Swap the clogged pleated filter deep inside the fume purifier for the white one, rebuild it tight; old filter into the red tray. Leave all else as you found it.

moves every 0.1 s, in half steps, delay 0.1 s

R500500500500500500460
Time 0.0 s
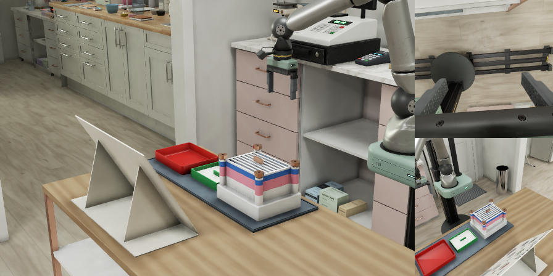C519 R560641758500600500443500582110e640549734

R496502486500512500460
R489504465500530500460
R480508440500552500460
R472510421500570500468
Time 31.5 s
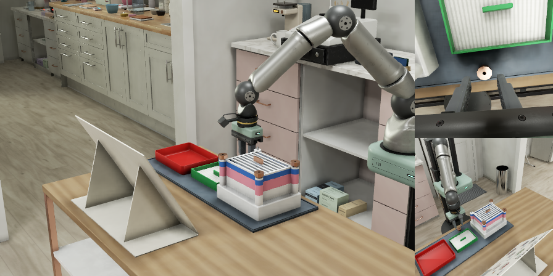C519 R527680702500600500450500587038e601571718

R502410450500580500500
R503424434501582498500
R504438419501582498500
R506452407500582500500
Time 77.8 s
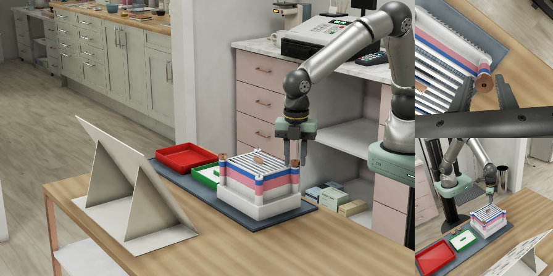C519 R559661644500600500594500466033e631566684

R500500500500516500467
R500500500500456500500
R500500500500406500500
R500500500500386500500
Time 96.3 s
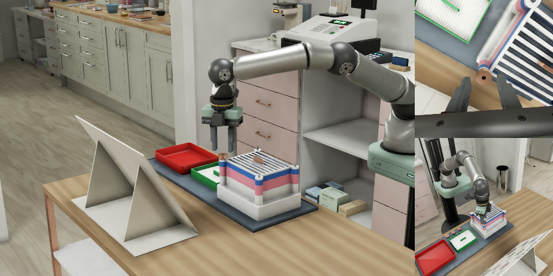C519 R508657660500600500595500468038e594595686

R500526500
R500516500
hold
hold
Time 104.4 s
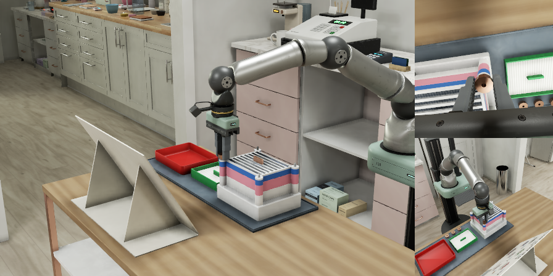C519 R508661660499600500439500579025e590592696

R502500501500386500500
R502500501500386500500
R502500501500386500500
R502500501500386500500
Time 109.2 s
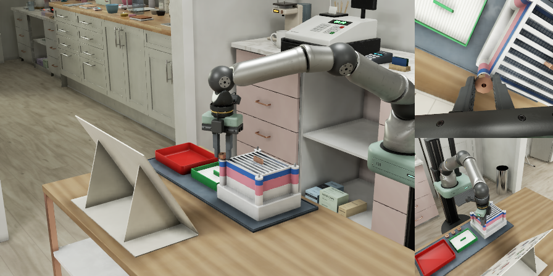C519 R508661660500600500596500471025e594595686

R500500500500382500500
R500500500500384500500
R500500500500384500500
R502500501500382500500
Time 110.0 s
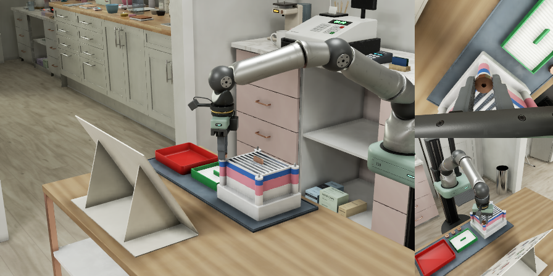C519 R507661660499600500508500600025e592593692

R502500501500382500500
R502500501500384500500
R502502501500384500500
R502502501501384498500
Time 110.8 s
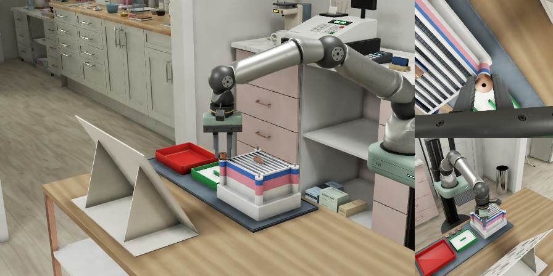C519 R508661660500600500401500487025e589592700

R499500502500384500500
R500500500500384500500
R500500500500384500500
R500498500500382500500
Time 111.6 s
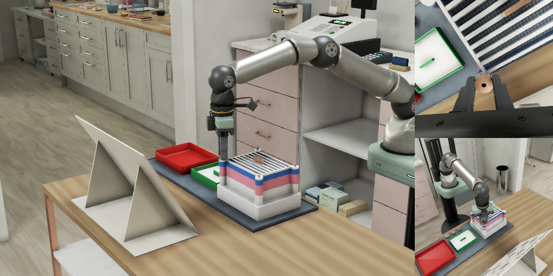C519 R508661660500600500518500402025e585593706

hold
R500498500500550500510
R500500500500600500508
R500502500500616500500
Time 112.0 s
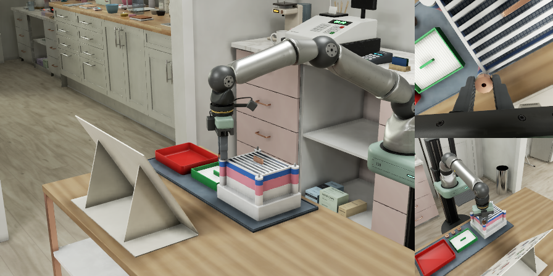C519 R508661660500600500505500400024e585593706

R500502500500618500500
R500502500500618500500
R500500500501618498500
R499500502501618498500
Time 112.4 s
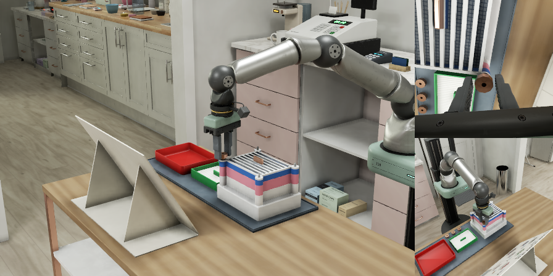C519 R508661660500600500426499433033e587592702

R500502500500618500500
R502500501500618500500
R500500500500616500500
R500500500500616500500
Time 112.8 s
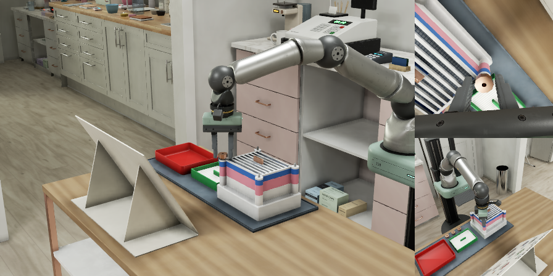C519 R508661660500600499401500517033e589592699

R501500498500618500500
R500500500501618498500
R500500500501618498500
R500500500500618500500
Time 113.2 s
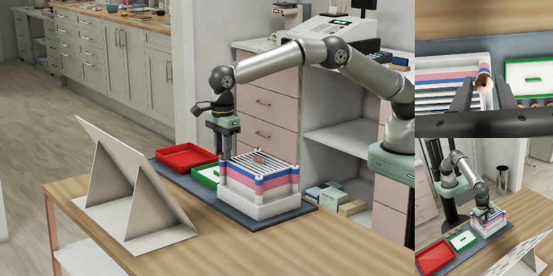C519 R508661660500600500451500587033e591592695

R500500500500618500500e510502476
R500500500500616500500
R501502498502618501500
R499500502502618501500
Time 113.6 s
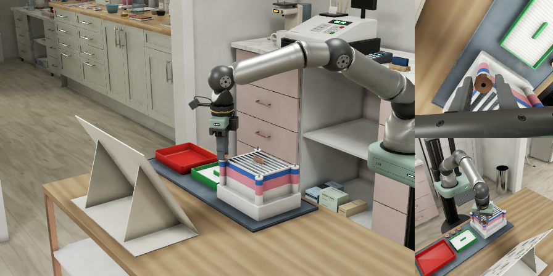C519 R508661660500600500538500593033e592593690

R500500500500618500500
R500500500500618500500
R500500500500616500500
R500500500500616500500
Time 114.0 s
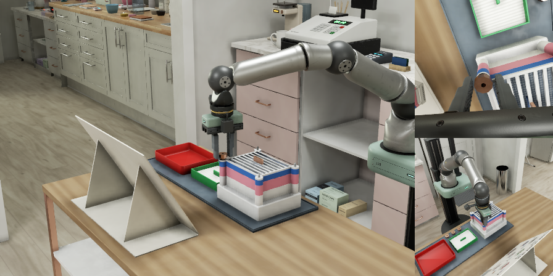C519 R508661660500600500596500528033e594595687

R500500500500618500500
R500500500500618500500
R500500500500608500500
R500500500500568500500
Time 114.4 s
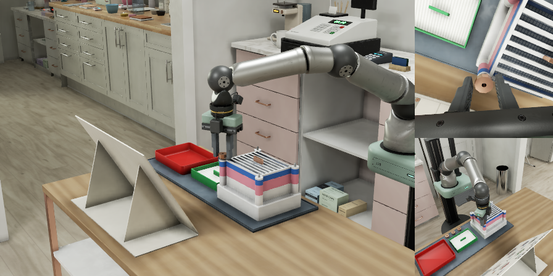C519 R508661660501600500582499443033e594596684

R500502500502516501467
R500500500502454501500
R500500500500406500500
R500500500498386499500
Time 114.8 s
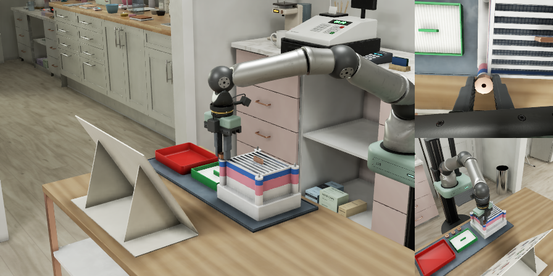C519 R508661660500600501573500432024e595596683

R500500500498382499500
R500500500498382499500
R501500498498382499500
R501500498500382500500
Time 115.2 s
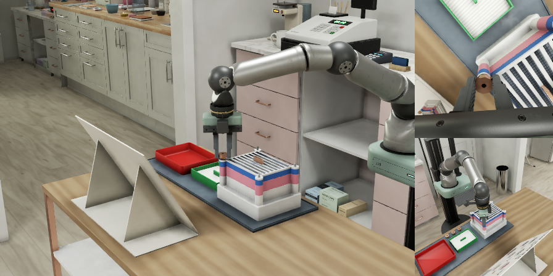C519 R508661660500600500599500513024e594594687

R503500499501382498500
R502500501501382498500
R502500501501382498500
R502500501501384498500e494500511
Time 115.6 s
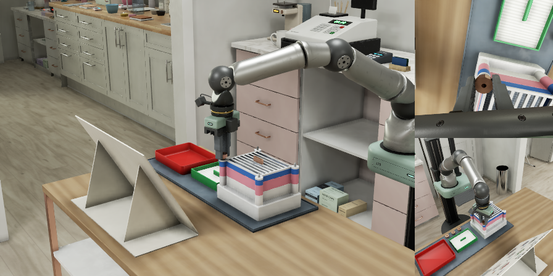C519 R507661660499600500552500586024e593593691

R502500501501382498500
R502500501501382498500
R502500501501382498500
R502500501501382498500
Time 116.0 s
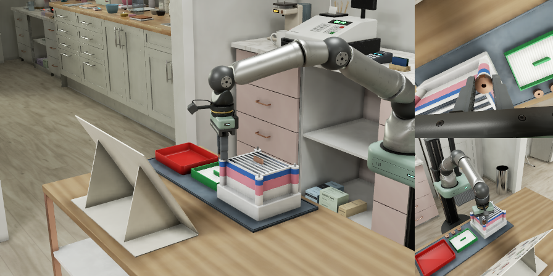C519 R507661660499600500466500594024e591592694

R502500501501384498500
R502500501500382500500
R501500503500382500500
R501500503500382500500
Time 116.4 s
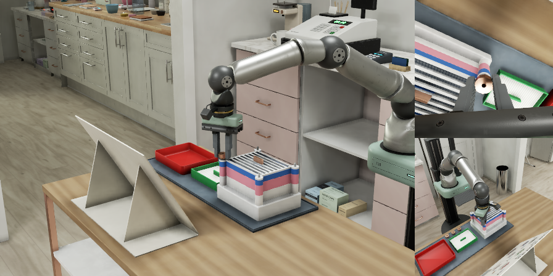C519 R508661660500600499405500532024e589592698

R501500503500384500500
R501500503500384500500
R499500502500382500500
R499500502500382500500
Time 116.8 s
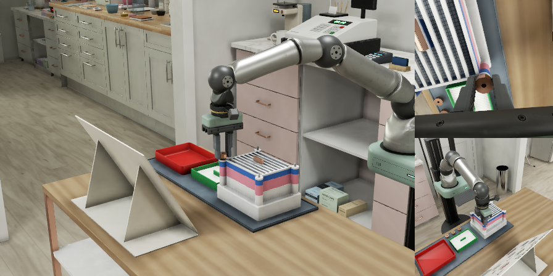C519 R508661660500600500416500446024e588592702

R499498502500382500500
R499498502500384500500
R499496502500390500500
R500494500500432500500
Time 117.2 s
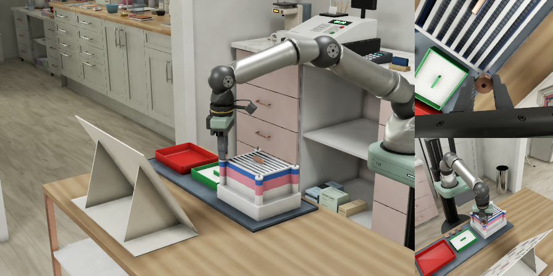C519 R508661660500600500489500401024e586593705

R500494500500476500500
hold
hold
R500498500500550500510
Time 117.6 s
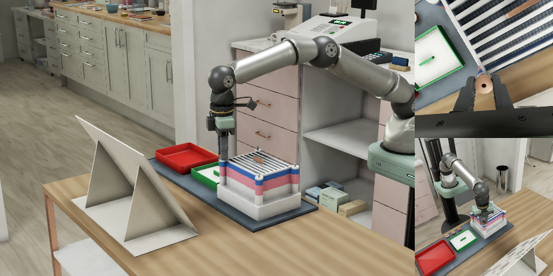C519 R508661660500600500520500402024e585594706

R500498500500600500509
R500500500500616500500
R500502500500616500500
R500502500500616500500
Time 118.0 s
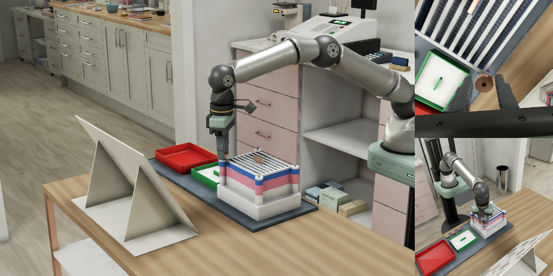C519 R508660660500600500462500407033e586593704

R500502500500616500500
R500502500500616500500
R500500500501616498500
R500500500501616498500
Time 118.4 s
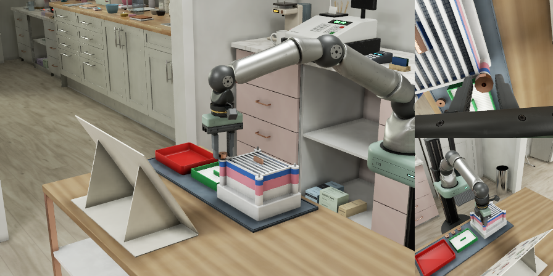C519 R508661660499600499404499471033e588592701

R500500500500616500500
R502500501500616500500
R500500500500616500500
R501500498501616498500
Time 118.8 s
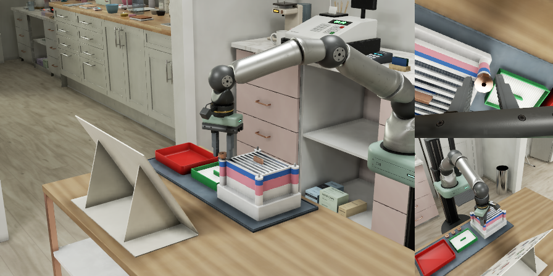C519 R508660660500600499417500555033e590592697

R500500500501616498500
R500500500500616500500
R500502500502616501500
R500500500502616501500
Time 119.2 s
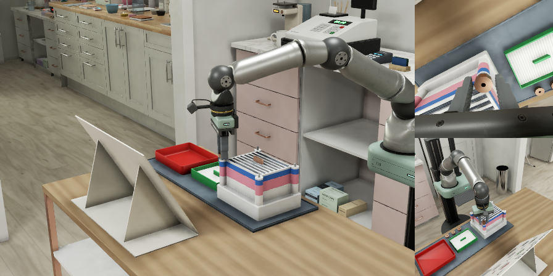C519 R508661660500600500490500599033e591592694

R500500500500608500500
R500498500500568500500e507504485
R500500500500516500467
R501502498500458500500
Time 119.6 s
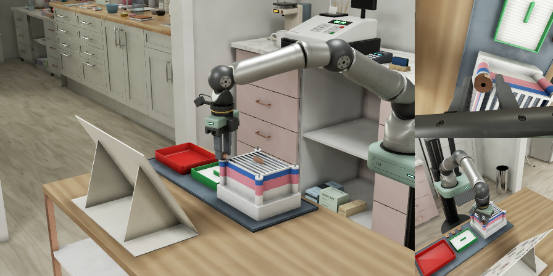C519 R508660660500600500559500581033e593593690

R499500502500414500500
R500500500500394500500
R500500500498392499500
R500500500498392499500
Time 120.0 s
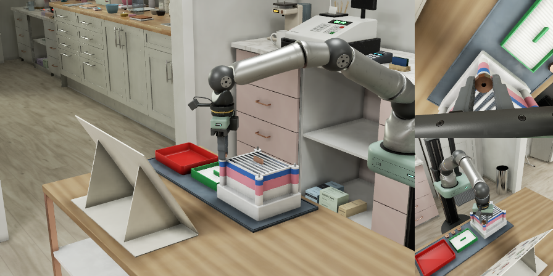C519 R508661660500600500510500599025e592593692

R500500500500392500500
R500500500500390500500
R500500500500390500500
R500500500500392500500
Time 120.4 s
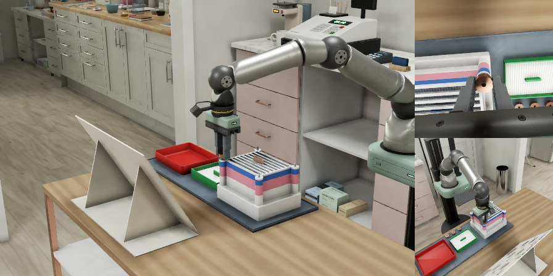C519 R508661660500600500434500575024e590592695

R500500500500392500500
R500500500500392500500
R500500500500392500500
R500500500500392500500
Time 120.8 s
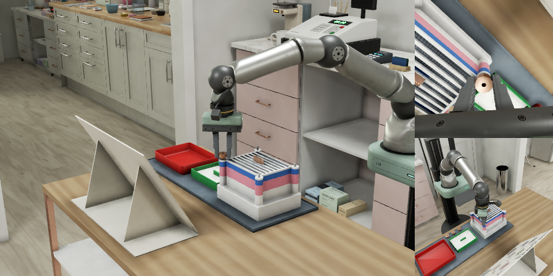C519 R508660660500600500400500502024e589592699

R500500500501392498500
R502500501501392498500
R502500501498392499500
R502498501500392500500
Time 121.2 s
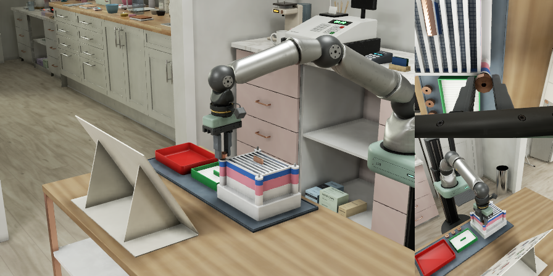C519 R508660660500600500431500428024e587592702

R502496501500400500500
R500496500501438498500
R500498500501478498500
hold
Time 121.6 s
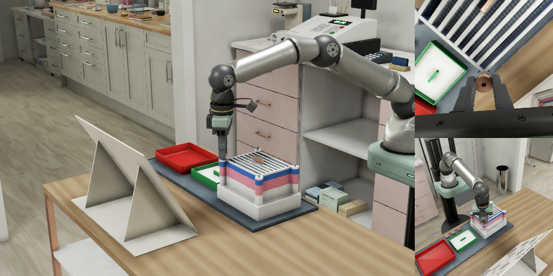C519 R508660660500600500491500400024e586593705

hold
R500480500
R501464503500502500500
R501470515500512500500
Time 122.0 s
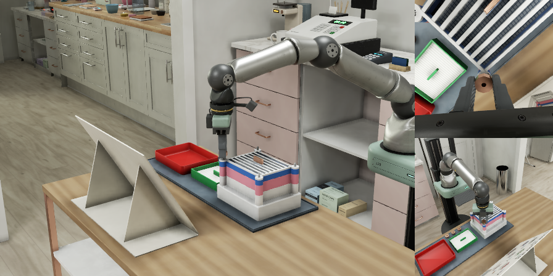C519 R508658660500600500492500400024e586593705

R500488532500528500500
R499508559500554500500
R500520582500574500500
R499530597500584500500
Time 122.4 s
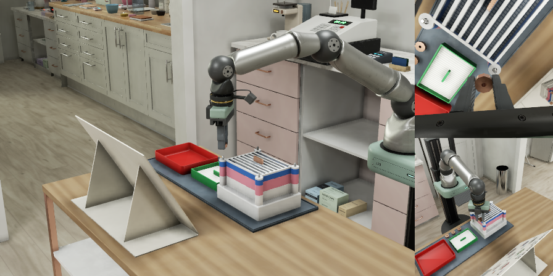C519 R508655667500600500470500405024e588588709

R500536599500590500500
R499538597500590500500e513478525
R498538599500590500500e510484520
R501540597500590500500
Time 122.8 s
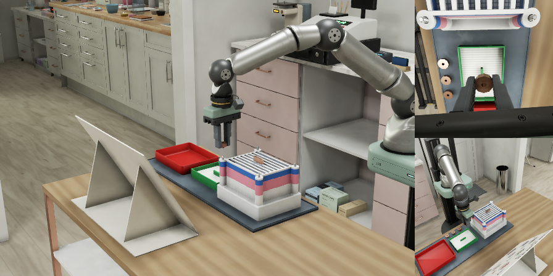C519 R507663689500600500417500444024e591582717

R500540599500592500500
R498542599501592498500
R499544597501590498500
R500546593502588501500
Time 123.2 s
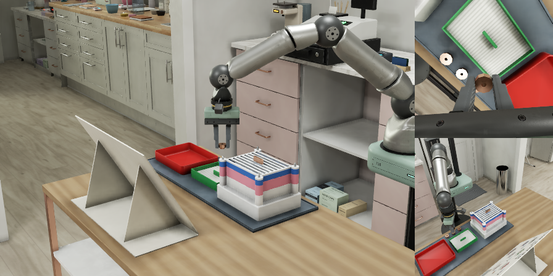C519 R507672711500600499401500511024e591580722

R500546587502586501500
R498542567500570500500
R499538546500550500500
R501544523502526501500
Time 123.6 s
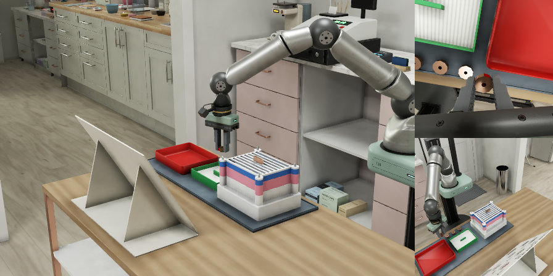C519 R507682729500600500425500567024e588583725

R500550506
R500544500500500500500
R500530500
R501516498
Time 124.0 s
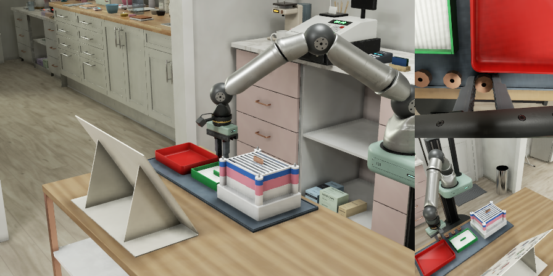C519 R507691732500600500434500575024e585587725

R501506498
hold
hold
R501504498500500500514
hold
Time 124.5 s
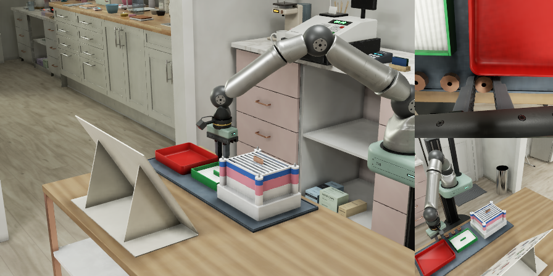C519 R507693732500600500434500575024e585588725

hold
hold
R498484499
R498460499500498500500
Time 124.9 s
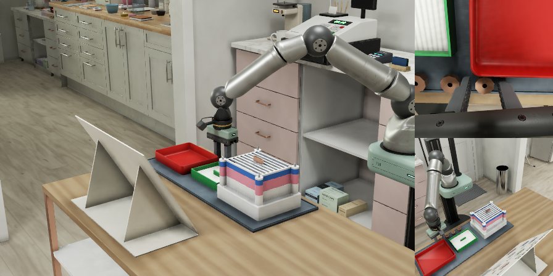C519 R507694732500600500434500575038e585588725

R504440489500488500488
R511430468500470500500
R517426443500458500500
R523432425500452500500
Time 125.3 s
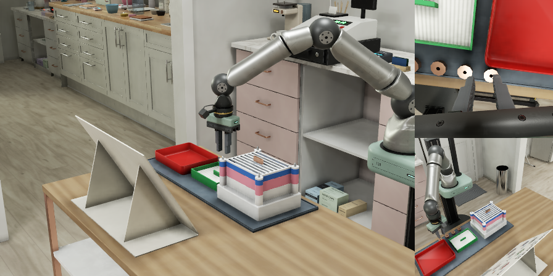C519 R509680727499600500423499564026e589582725

R525440413501450498500
R527444408501450498500
R528448406500448500500
R530450405500448500500
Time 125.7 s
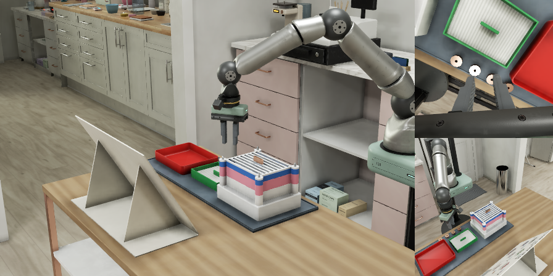C519 R515667708500600500405500531026e597575720

R528454404498450499500
R528456404498450499500
R529458402500450500500
R530458400500450500500
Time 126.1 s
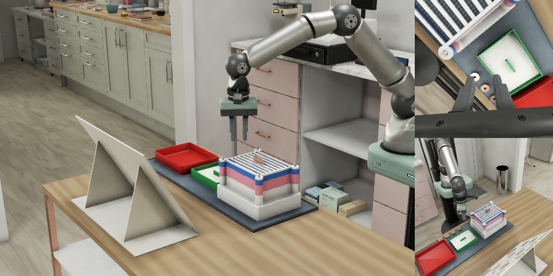C519 R521657687500600500400500492026e602570715

R529460402500450500500
R528460404500450500500
R526466412500454500500
R519476431500464500500
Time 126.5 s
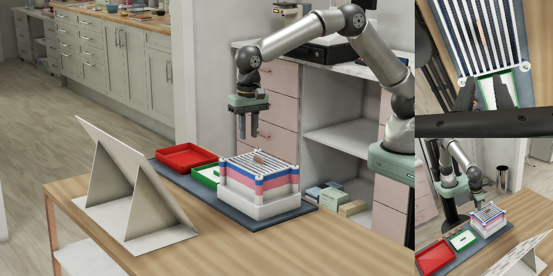C519 R527647665500600500411500455026e605570709

R513484456500478500500
R506494481
hold
R499500502498500499500
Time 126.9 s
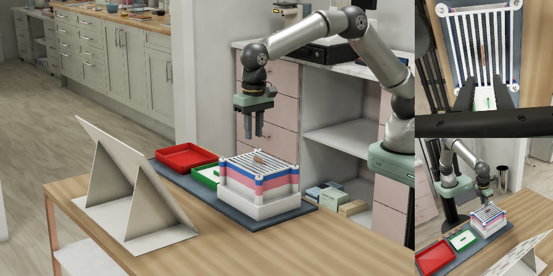C519 R530645657499600500418500443026e605571705

hold
hold
R505518491
R510538482
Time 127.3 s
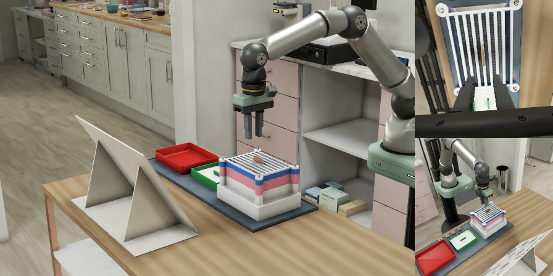C519 R530645657500600499418499443026e605571706

R516548478
R515546480
R509542486
R504536493
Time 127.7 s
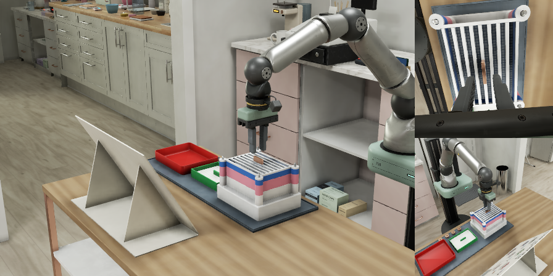C519 R533655653500600500418500443026e604572703

R503532499e498508489
R500526500e498508489
R500516500e496504494
hold
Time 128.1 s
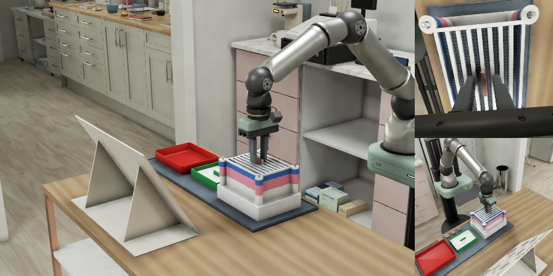C519 R533661652500600500418500443026e604574701

hold
hold
R500500500500500500474
hold
hold
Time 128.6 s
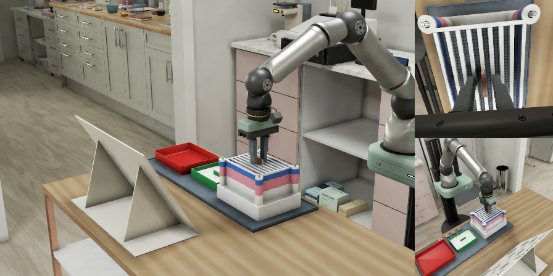C519 R533662652500600500418500443012e603574701

hold
R500490500
R500468500
R501454498
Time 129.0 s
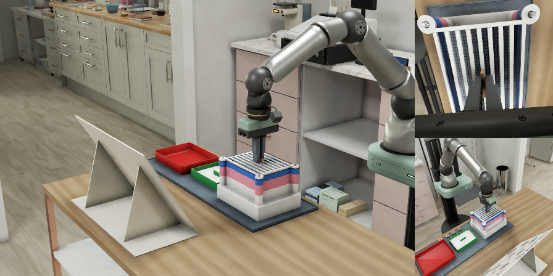C519 R533660652500600500418500443005e604574701

R504456495
R520464479
R541476455
R558488435
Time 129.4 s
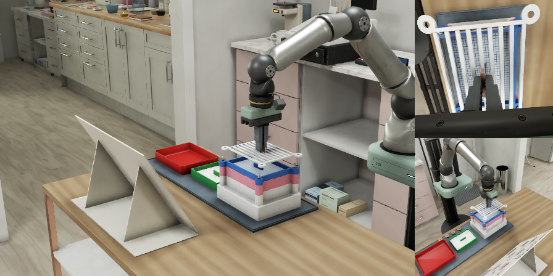C519 R536651649500600499418499443005e606571702

R567498426
R571504423
R571510423
R569514422
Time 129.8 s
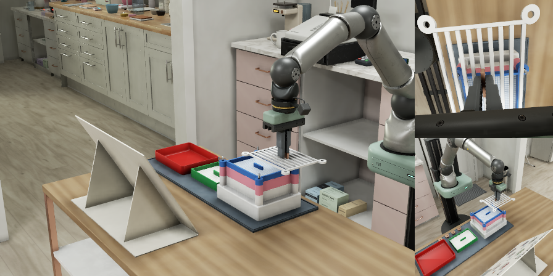C519 R551651632500600500418500443005e612570696

R571516423
R571518423
R568520424
R569524422
